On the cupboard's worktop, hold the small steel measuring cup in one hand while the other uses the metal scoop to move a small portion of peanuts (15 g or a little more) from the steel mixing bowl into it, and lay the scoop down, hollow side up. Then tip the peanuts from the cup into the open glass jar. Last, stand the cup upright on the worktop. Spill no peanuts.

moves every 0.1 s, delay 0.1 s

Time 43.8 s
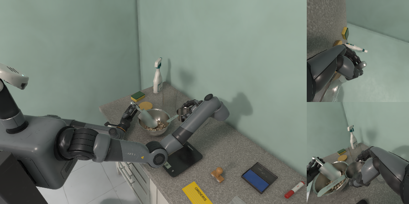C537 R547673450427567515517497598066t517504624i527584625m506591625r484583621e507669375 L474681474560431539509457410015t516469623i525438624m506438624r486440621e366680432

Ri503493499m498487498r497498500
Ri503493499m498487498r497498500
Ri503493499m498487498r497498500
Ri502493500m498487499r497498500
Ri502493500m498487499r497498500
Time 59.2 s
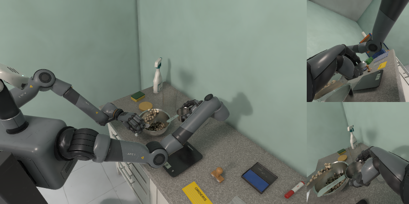C537 R547673449427567515517497598067t517504624i527584625m506591625r484583621e507670376 L485681425566560456447580529015t516470623i525438624m506439624r486441620e372620445

Ri502493500m498487499r497498500 L492494511488508500500t503468486e497519504
Ri502493500m498487499r497498500 L492494511488507500500
Ri502493500m498487499r497498500 L493492511489507500500e500519502
Ri502493500m498487499r497498500 L494492512489507500500e500520501
Ri502493500m498487499r497498500 L494493512490507500500e504519499
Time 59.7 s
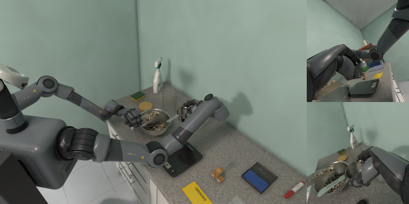C537 R547673450427567515517497598067t517504624i527584625m506591625r484583621e507669376 L480677430558548434450585518015t517470623i525438624m506439624r486441620e371630447

Ri502493500m498487499r497498500 L495494510492506500500
Ri502493500m498486499r497498500 L497495507494504500500
Ri502493500m498486499r497498500 L498497503
Ri502493499m498487498r497498500 L499498500499500499500
Ri502493499m498487498r497498500
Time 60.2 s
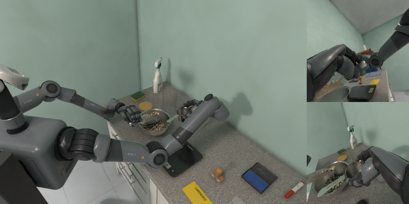C537 R547673450427567515517497598066t517504624i527584625m506591625r484583621e507670376 L478674434552540424451586512015t517470623i525438624m506439624r486441620e372637446

Ri502493499m498487498r497498500
Ri502493500m498487499r497498500
Ri502493500m498487499r497498500
Ri502493500m498487499r497498500
Ri502493500m498487499r497498500
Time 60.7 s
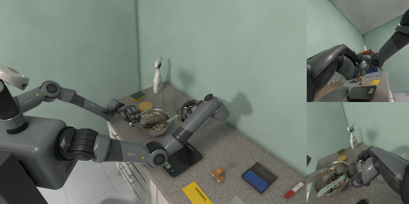C537 R547673450427567515517497598067t517504624i527584625m506591625r484583621e507670376 L478674434552539424452587512015t517470623i525438624m506439624r486441620e372637446

Ri502493500m498487499r497498500
Ri502493500m498487499r497498500 L499498500
Ri502493500m498487499r497498500 L499495499
Ri502493500m498487499r497498500 L500490497500501500500
Ri502493500m498486499r497498500 L499486495
R497500500501500501500i502493500m498486499r497498500 L499483495500501499500
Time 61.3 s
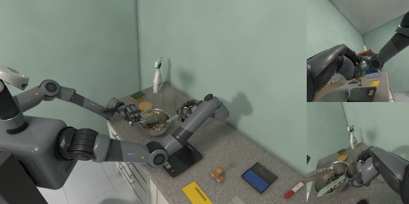C537 R547673450427567515517497598066t517504624i527584625m506591625r484584621e507670376 L478671433551539424452587512015t517470623i525438624m506439624r486441620e372635446

R490501502502498503500i502493499m498487498r497498500e499503494 L499481495500501499500
R482502505503497505500i502493499m498487498r497498500e498506492 L499480494
R475503508504496508500i502493499m498487498r497498500e493513496 L498480494500501500500
R469505509505494510500i502493500m498487499r497498500 L498480494500502499500
R467505510506494511500i502493500m498487499r497498500 L499480495
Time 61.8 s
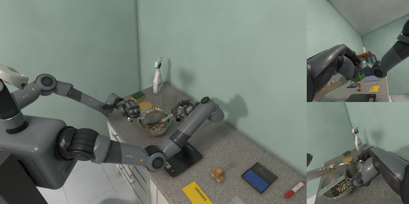C537 R538674452420558514512493599067t517504624i527584625m506591625r484583621e505673373 L477661429550539423452587512015t517470623i525438624m506439624r486441620e370628447

R467505510506494511500i502493500m498487499r497498500 L499481494500501500500e499485499
R467505510506494511500i502493500m498487499r497498500 L499481494500501500500
R468504508506495510500i502493500m498487499r497498500 L499484495500501499500
R471503505505497509500i502493500m498487499r497498500 L499488496500501499500
R474503503504498508500i502493500m498487499r497498500 L499492498
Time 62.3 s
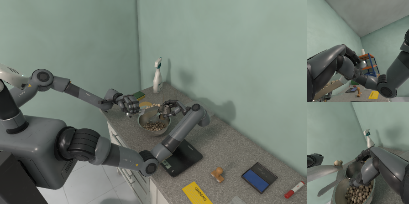C537 R519676457409540511504484599067t517504624i527584625m506591625r484583621e497685375 L477652427549538422453587513015t517470623i525438624m506439624r486441620e368621447

R475503501505499508500i502493500m498487499r497498500
R477502499505499508500i502493500m498487499r497498500
R480502499504500507500i502493500m498486499r497498500
R485501499503500505500i502493500m498486499r497498500
R492501499i502493499m498487498r497498500
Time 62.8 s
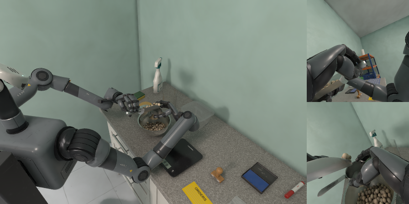C537 R507677457404526512506476597066t517504624i527584625m506591625r484583621e488695373 L477650426549538421453587513015t517470623i525438624m506439624r486441620e368620447

Ri502493499m498487498r497498500
Ri502493499m498487498r497498500
Ri502493500m498487499r497498500
Ri502493500m498487499r497498500 L499499500499500500500
R499499500i502493500m498487499r497498500 L500497501497500500500
Ri502493500m498487499r497498500 L500494502494499499500
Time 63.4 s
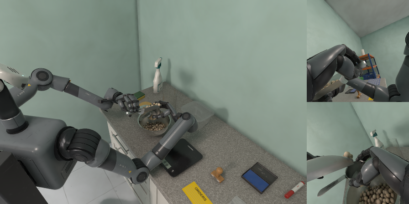C537 R506677457404525512506476597067t517504624i527584625m506591625r484583621e486696372 L477650426549537421453587512015t517470623i525438624m506439624r486441620e368620447

Ri502493500m498487499r497498500 L501492503490498499500
Ri502493500m498487499r497498500 L501491504488498499500
Ri502493500m498487499r497498500 L501491504487498498500e499509502
Ri502493500m498487499r497498500 L502491504487498498500e499508501
Ri502493500m498487499r497498500 L502491503487498498500e499508501
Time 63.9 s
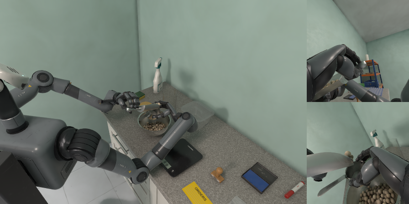C537 R506677457404525512506476597067t517504624i527584625m506591625r484583621e486696372 L478646428552521417454589494015t517470623i525438624m506439624r486442620e367624448

Ri502493500m498487499r497498500 L501491502489498499500r500502499e499507502
Ri502493500m498486499r497498500 L500494502492498499500
Rt502521499i502493499m498486498r497498500 L500496502495499499500
Ri502493499m498487498r497498500
Ri502493499m498487498r497498500
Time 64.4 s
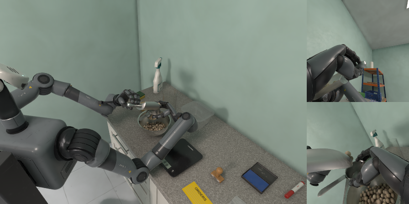C537 R506677457404525512506476597066t517504624i527584625m506591625r484583621e486696372 L479642430554505416457587477015t517470623i525438624m506439624r486441620e366628449

Ri502493500m498487499r497498500
Rt500521499i502493500m498487499r497498500
Ri502493500m498487499r497498500 L499499499
Ri502493500m498487499r497498500
Ri502493500m498487499r497498500
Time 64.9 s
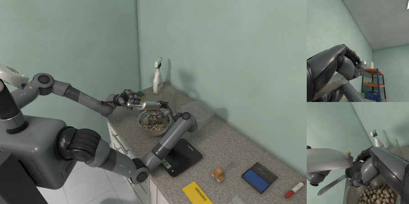C537 R506677457404525512506476597067t517504624i527584625m506591625r484583621e486696372 L479642429554504416457587476015t517470623i525438624m506439624r486441620e366628449

Ri502493500m498487499r497498500 L500499500499499499500
Ri502493500m498487499r497498500 L502498501496498498500
Ri502493500m498487499r497498500 L503497502494496498500
Ri502493500m498487499r497498500 L504496502492495497500
Ri502493500m498487499r497498500 L504496501491494496500
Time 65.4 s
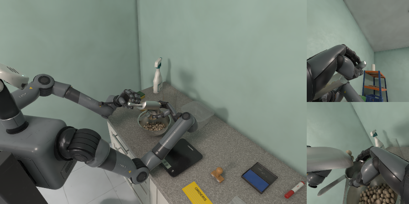C537 R506677457404525512506476597066t517504624i527584625m506591625r484583621e486696372 L480641430557499418459586470015t517470623i525438624m506439624r486441620e366630449

Ri502493499m498487498r497498500 L504496501491494497500
Ri502493499m498487498r497498500 L505496501491494497500
Ri502493500m498487499r497498500 L505496501492494496500
Ri502493500m498487499r497498500 L504497501492494496500
Ri502493500m498487499r497498500 L503498502492494496500e503510498
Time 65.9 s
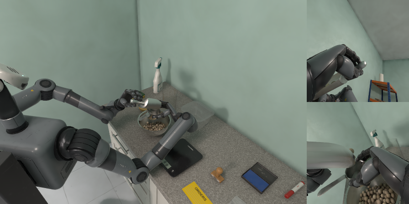C537 R506677457404525512506476597067t517504624i527584625m506591625r484583621e486696372 L483639431565481427469582452015t517470623i525438624m506439624r486441620e366637450

Ri502493500m498487499r497498500 L501498502493494495500
Ri502493500m498487499r497498500 L500499501493494495500
Ri502493500m498487499r497498500 L499499501494495495500
Ri502493500m498487499r497498500 L498499502494495495500
Ri502493499m498487498r497498500 L498499502494495495500r500501500
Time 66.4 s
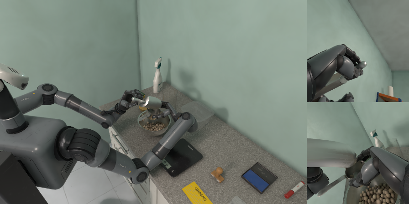C537 R506677457404525512506476597066t517504624i527584625m506591625r484583621e486696372 L484638433571466438482576438015t516470623i525438624m506439624r486441620e366643449

Ri502493499m498487498r497498500 L498500501495495494500
Ri502493500m498487499r497498500 L498500501495494494500
Ri502493500m498487499r497498500 L498499501494494494500
Rt501522499i499490499m500488499r500497500 L499500501494495495500
L499500502495495496500
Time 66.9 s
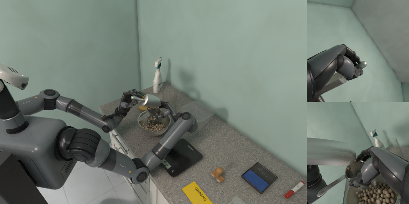C537 R506677457404525512506476597067t517504624i527584625m506591625r484583621e486696372 L483638434572453450497570429015t516470623i525438624m506439624r486441620e368651446

L499500501496496496500
L499500500e504501497
hold
hold
L499499500
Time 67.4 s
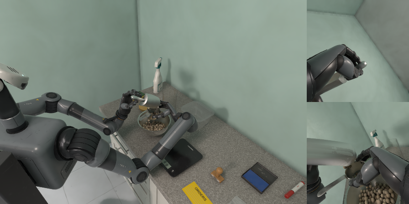C537 R506677457404525512506476597067t517504624i527584625m506591625r484583621e486696372 L483638435572446457504566425015t516470623i525438624m506439624r486440620e369653445

hold
hold
hold
hold
hold
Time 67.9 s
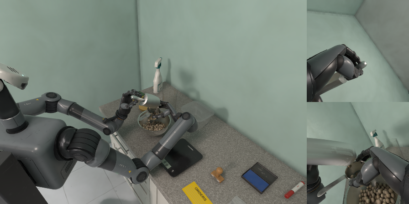C537 R506677457404525512506476597067t517504624i527584625m506591625r484583621e486696372 L483638435572446457504566425015t516470623i525438624m506439624r486440620e369653445

hold
hold
hold
Lt504468487r500503499
hold
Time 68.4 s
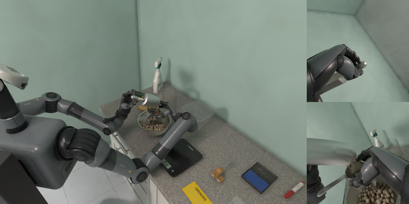C537 R506677457404525512506476597067t517504624i527584625m506591625r484583621e486696372 L483638435572446456504566425015t516470623i525438624m506439624r486440620e369653445

hold
hold
hold
hold
hold
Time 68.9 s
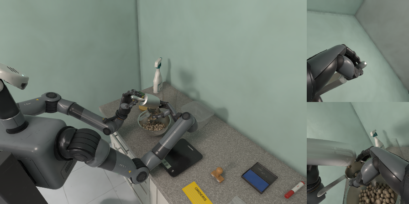C537 R506677457404525512506476597067t517504624i527584625m506591625r484583621e486696372 L483638435572446456504566425015t516470623i525438624m506439624r486441620e369653445

hold
hold
hold
hold
hold
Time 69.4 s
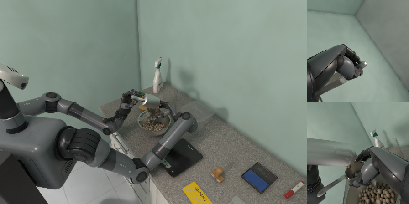C537 R506677457404525512506476597067t517504624i527584625m506591625r484583621e486696372 L483638435572446456504566425015t516470623i525438624m506439624r486441620e369653445

hold
hold
hold
hold
L501498500
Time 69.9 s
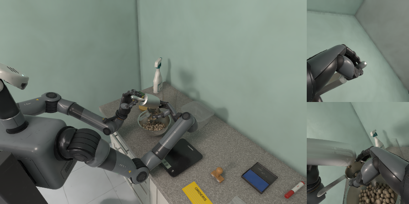C537 R506677457404525512506476597067t517504624i527584625m506591625r484583621e486696372 L483638435572446456504566425015t516470623i525438624m506439624r486441620e369653445

L503497501
L504497501
L504496501
L502495501
L501494500
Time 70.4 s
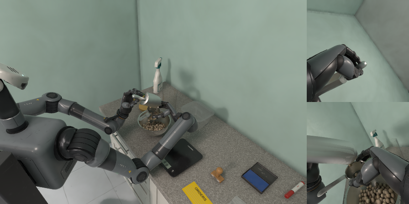C537 R506677457404525512506476597067t517504624i527584625m506591625r484583621e486696372 L484636436572446456504566425015t516470623i525438624m506439624r486441620e371653444

L500491500
L499489499501500501500
L498491498503500501500
L497496498504500501500
L496500498506500503500
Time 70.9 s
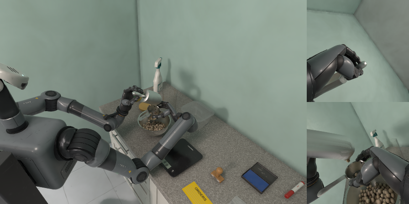C537 R506677457404525512506476597067t517504624i527584625m506591625r484583621e486696372 L485632435573448456503567426015t516470623i525438624m506439624r486441620e369651445

L496501498509500505500
L495503497512500506500e489482509
L493506496514500507500e490480509
L493507495515500508500
L494507495516500508500
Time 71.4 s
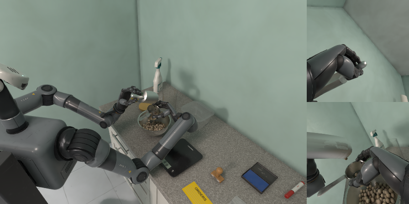C537 R506677457404525512506476597067t517504624i527584625m506591625r484583621e486696372 L482634434578464448496580440015t517470623i525438624m506439624r486441620e364643450

R500498500498502497500 L494507495517500508500
R501497500496504495500 L494507494517500508500
R502496500495504493500 L494507494516500508500e488476504
R502496500494505492500e506496492 L493507494516500509500e490473502
R502496500493506491500e506499491 L493507495516500509500e491473501
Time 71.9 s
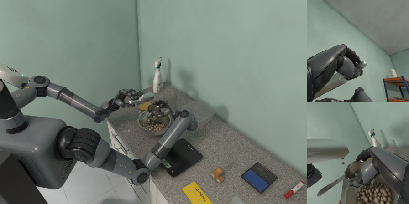C537 R507676458407532515509480598067t517504624i527584625m506591625r484583621e487695370 L479639431581495442482592466015t517470623i525438624m506439624r486441620e357632453

R502496501493506491500 L494507495516500508500e491477500
R502495501493506491500 L495505495515500507500e493475498
R502495501494506491500 L495506495513500507500e495480498
R502496500495505493500 L497504496510500505500e496485498
R501497500496503495500 L498502497507500503500
